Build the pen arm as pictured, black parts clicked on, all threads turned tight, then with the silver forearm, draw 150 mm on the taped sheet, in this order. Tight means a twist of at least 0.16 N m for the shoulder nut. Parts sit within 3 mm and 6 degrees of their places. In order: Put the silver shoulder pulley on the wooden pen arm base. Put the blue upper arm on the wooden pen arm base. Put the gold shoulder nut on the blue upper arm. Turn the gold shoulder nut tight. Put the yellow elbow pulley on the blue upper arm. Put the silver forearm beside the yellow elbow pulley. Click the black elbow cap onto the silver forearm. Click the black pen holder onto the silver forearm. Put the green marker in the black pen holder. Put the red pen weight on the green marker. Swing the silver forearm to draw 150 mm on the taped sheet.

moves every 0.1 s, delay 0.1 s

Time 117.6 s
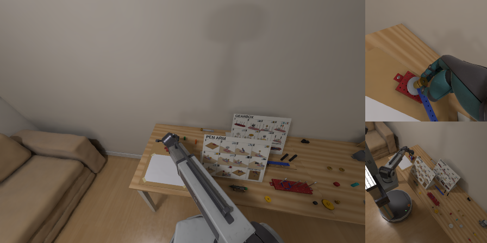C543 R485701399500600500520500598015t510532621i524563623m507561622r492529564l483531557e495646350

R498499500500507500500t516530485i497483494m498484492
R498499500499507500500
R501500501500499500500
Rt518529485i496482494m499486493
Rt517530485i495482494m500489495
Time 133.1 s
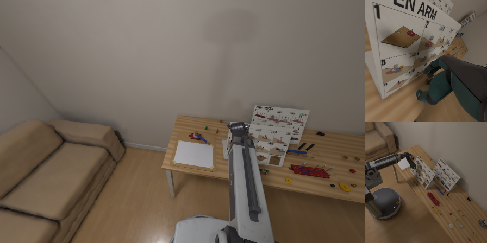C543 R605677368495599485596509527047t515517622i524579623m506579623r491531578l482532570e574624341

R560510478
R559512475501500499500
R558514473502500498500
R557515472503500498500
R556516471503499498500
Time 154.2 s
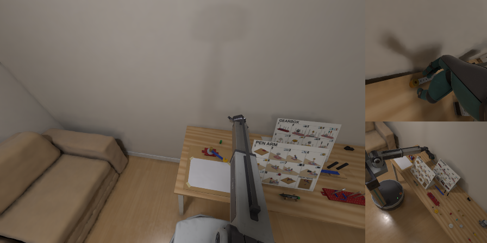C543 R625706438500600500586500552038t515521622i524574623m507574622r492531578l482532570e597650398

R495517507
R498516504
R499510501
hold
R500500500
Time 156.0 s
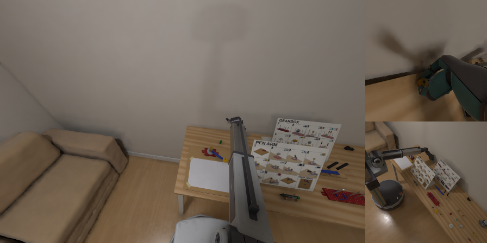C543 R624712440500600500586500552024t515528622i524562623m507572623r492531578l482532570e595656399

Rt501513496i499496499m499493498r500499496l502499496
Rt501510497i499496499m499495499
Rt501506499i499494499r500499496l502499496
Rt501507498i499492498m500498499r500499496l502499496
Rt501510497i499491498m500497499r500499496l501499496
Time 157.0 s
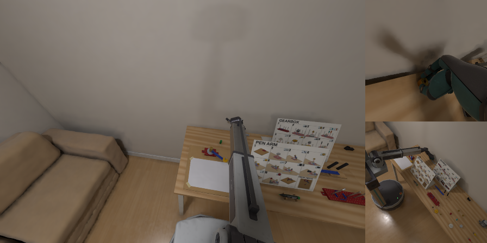C543 R623712440500600500586500552016t515533621i524563623m506566621r492529569l484530559e594656399

R475499497500508500500i498491498r500500496l500501499
R471500496500511500500
R469500496500512500500
R469500497499512500500t503512496i498491498m500496499r500500497l500501499
R469500497499512500500
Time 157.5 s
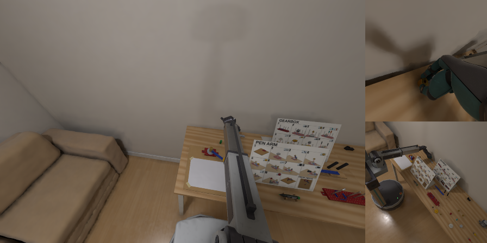C543 R609712438500600500593500536016t514533621i524562623m506566621r492529566l483531557e579656401

R469500496500512500500t504513496i498491498
R470500496500511500500t504514495i498490498m500495499
R472500497499511501500t504516494m500495498
R476500498499508501500t504518493i498489497m500494498
R483500498500504500500
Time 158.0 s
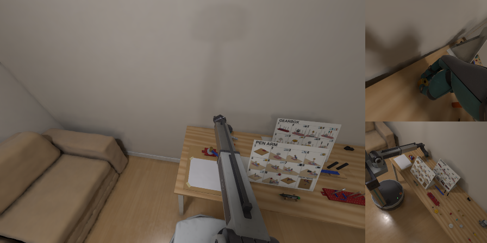C543 R594712436500600500599500516016t515533622i524562623m506565622r492528564l483531556e564656404

R492501499m500495498
Rt503511496i499491498m500498499
R500500500499500501500
hold
hold
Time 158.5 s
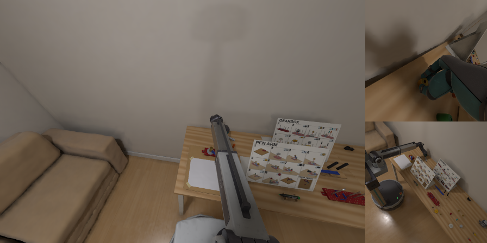C543 R590712436500600500599500514016t515533622i524562623m506566622r492528564l483531556e562656404

Rt502509497i499494498
Rt501503499i499498500m500499500
Rt500499500i499500500m500501500r500500499
Ri500501500r500500499
Rt500499500m500501500r499500500
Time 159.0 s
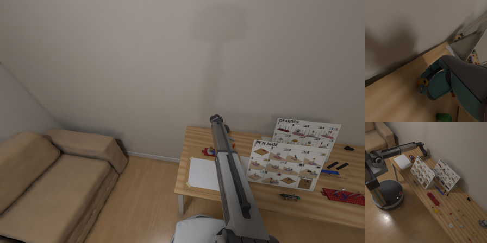C543 R590712436500600500599500514020t515530622i524564623m506567622r492528564l483531556e562656404

Rt500499500i500501500m500501500r499500500
Rt500497500i500503500m500503500r501500500
Rt500493500i500509500m500508501r500500503l500500502
Rt500493500i500510500r500499505l500500508
Ri500506500r499502509l499500510
Rm500501500r499502507l499501510
Rr499501504
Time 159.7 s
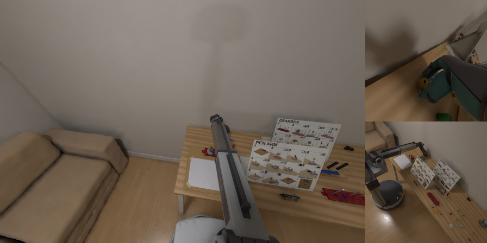C543 R590712436500600500599500514036t515523622i524573623m506575623r492530573l482531565e562656404

R501499500m500498500r500501503l500501502
R501496500r500501503l500501502
R501492500
R500490500l500500503
R500491500
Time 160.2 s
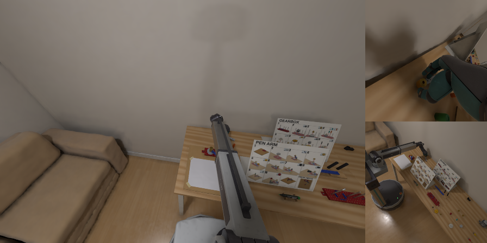C543 R591709436500600500599500514035t515523622i524573623m506573623r492531577l482532569e562653404

R501495501
R501498501
hold
hold
R501495499500496500500t500501500i500498499m500499500
R501488499500492500500m500498500
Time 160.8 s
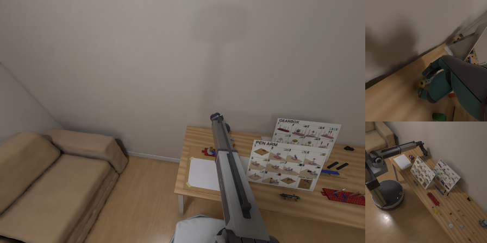C543 R591708436500600500599500515035t515523622i524573623m506573623r491531578l481532570e562651404

R504481497500486500500
R508478495500480500500
R514478489500474500500
R519483484500471500500
R522494482501470500500
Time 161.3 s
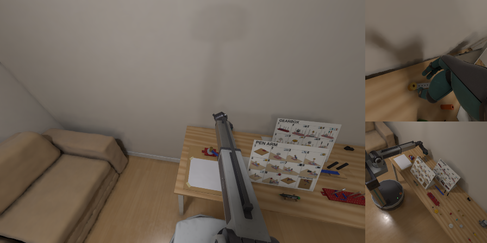C543 R594698433500600499588500547032t515524622i524571622m506571623r491531578l481532570e570643390

R521506484501470500500
R516515488501473500500
R510519493500478500500
R505519497500486501500
R502517499500494501500
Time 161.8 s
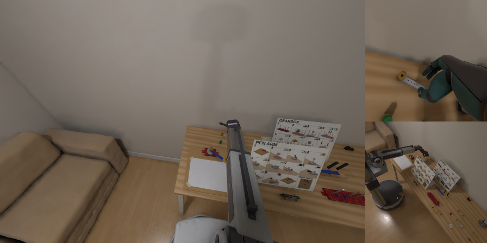C543 R602703426501600500557500582032t515524622i524571622m506571623r491531578l481532570e583648378

R500511500
hold
hold
hold
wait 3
R499505504500499500500
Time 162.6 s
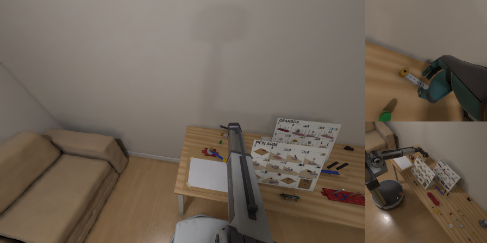C543 R602706426500600500555500583032t515524622i524571622m506571623r491531578l481532570e584650378

R497510507
R496514507500499500500
R496516506500499500500
R498516503
R500513502
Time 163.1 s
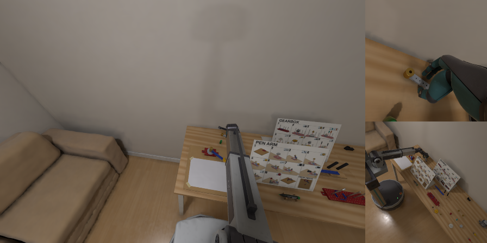C543 R600713429500600500554500584032t515524622i524571622m506571623r491531578l481532570e583656381

R501507500
R501503500
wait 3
Ri500501500m500499500
Rt500504500i500498500m500496500
hold
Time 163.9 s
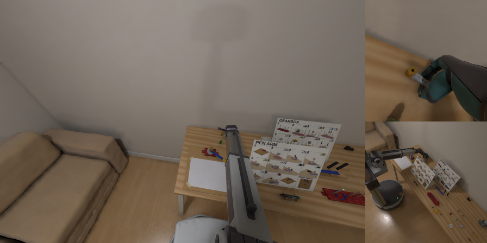C543 R600715429500600500554500584031t515524622i524571622m506570623r491531578l481532570e583658381

Rm500496500
Rt500504500i500498500m500496500
Rt500504500m500496500
Rm500496500
Rt500504500i500498500m500496500
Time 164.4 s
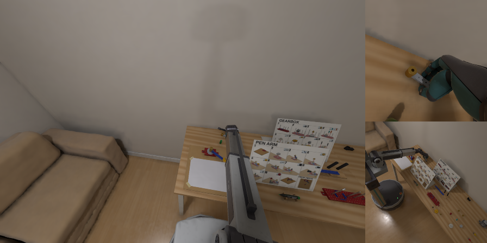C543 R600715429500600500554500584021t515529622i524568622m506563623r491531578l481532570e583658381

Rt500504500m501500500
Rt500504500
Rt500505500i500498500m500502500
Rt500505500
Rt500500499i500498501
Ri500498500
Rt500499500i500496500
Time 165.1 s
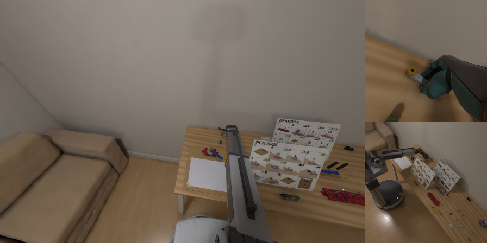C543 R600715429500600500554500584017t515533622i524565623m506564623r491531578l481532570e583658381

Ri500495499
Rt500499500
Rt500503499i499499500m500498500
Rt501511496i499497499m500495498r500499497l501500498
Rt502518494i498493499m500491497r500499496l502499496
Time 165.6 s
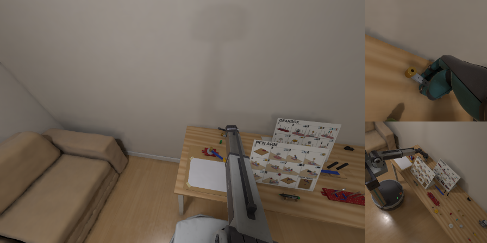C543 R600715429500600500554500584014t515533621i524562623m506562623r492531578l482532570e583658381

Rt502518493i498491497m500492496r500499496
Rm500491497r500499496l502500496
Ri499490498r500499496l502500496
Rr500499496
Rr500499496l501499496
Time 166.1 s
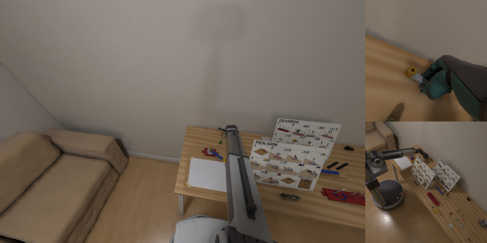C543 R600715429500600500554500584012t515535621i524562623m507562623r492529572l484531563e583658381

R500499500m499491496r500499496l500499496
R500492500
R500484500500501500500t502518493i499492498r500499496l500500497
R499477499500504499500
R497472496500509498500r500500496
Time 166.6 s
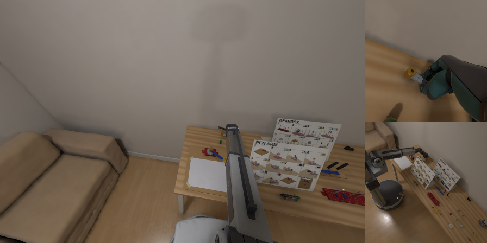C543 R600709429500600500556500583012t515534621i524560622m507561622r492528567l483530558e582653380

R492465488499517497500
R487460479498524496500
R482460467498528496500
R479464457497530497500
R477474449497532498500
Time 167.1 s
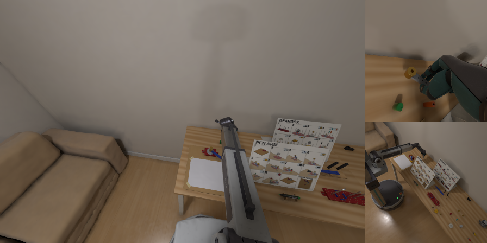C543 R593690415505600497584497553012t515534621i524560622m507561622r492528566l483530557e566637375

R477484445498532498500
R477492443498532499500
R477496441498532500500
R477498441499532501500
R477500440500532501500
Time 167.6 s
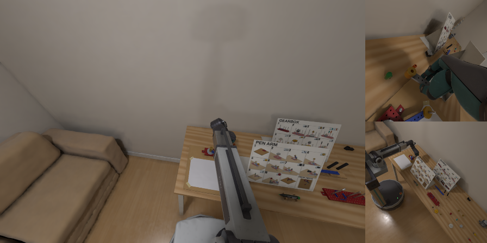C543 R581686386503600494600497499012t515534621i524560622m507561622r492528566l483530557e551633361

R478503440501532501500
R478505442502531501500
R481507448503528501500
R484509456503524501500
R490513471501517501500
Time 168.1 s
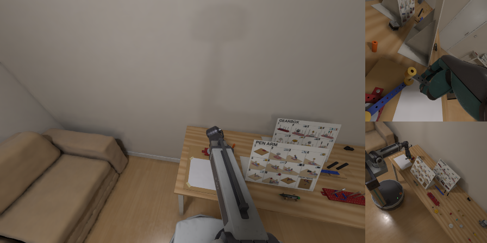C543 R571688358501600500587499450012t515534621i524560622m507561622r492528566l483530557e545634344

R495514485500510501500
R498509495
hold
hold
R501500500t504518493r500501498
R501500500500501500500
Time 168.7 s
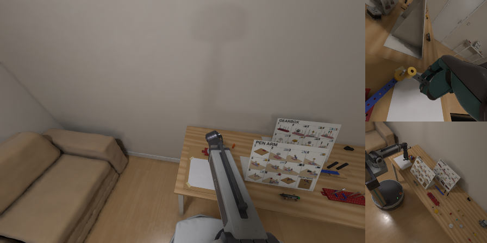C543 R569692354500600500582500443012t515534621i524560622m507561622r492528566l483530557e545637342

hold
hold
R503502502
R506504504
R507504505500500499500
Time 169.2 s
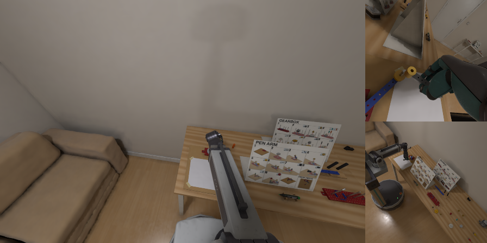C543 R570692354500600500582500442012t516534621i524560622m507561622r492529565l483530557e546638343

R507504504
R506505504
R505505503
R503505502
R501505501499500500500
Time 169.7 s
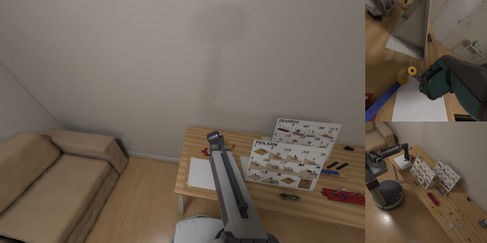C543 R572695356501600500582499442012t516534621i524560622m507561622r492529565l483530557e547640345

R501504501
hold
R501500500
hold
hold
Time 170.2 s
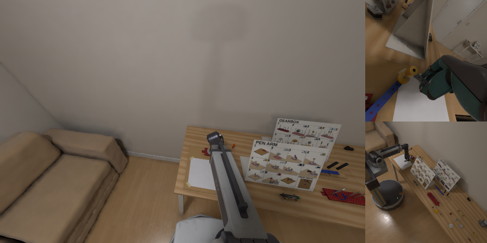C543 R573696356501600499582499442012t516534621i524560622m507561622r492529565l483530557e547641345

hold
R500499501499500501500t502518493i498493498r499500498
hold
R500499500499500501500
R499500500
hold
